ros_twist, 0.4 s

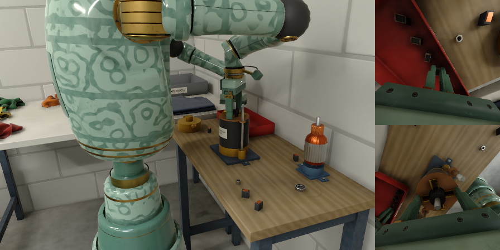R 375 -5 937, 0 -1 -100, -73 -69 1, 81. L 508 257 808, -1 0 -100, -69 73 0, 11. Base. Camera -77 -857 1243, 29 89 -34, 94 -33 -4

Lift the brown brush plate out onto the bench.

right_twist: {linear: {x: 0.000, y: 0.000, z: 0.000}, angular: {x: 0.00, y: 0.00, z: 0.00}}
right_gripper: {position: 0.071}
left_twist: {linear: {x: 0.000, y: -0.001, z: -0.001}, angular: {x: 0.00, y: 0.00, z: 0.00}}
left_gripper: {position: 0.022}
cmd_vel: {linear: {x: 0.000, y: 0.000}, angular: {z: 0.000}}
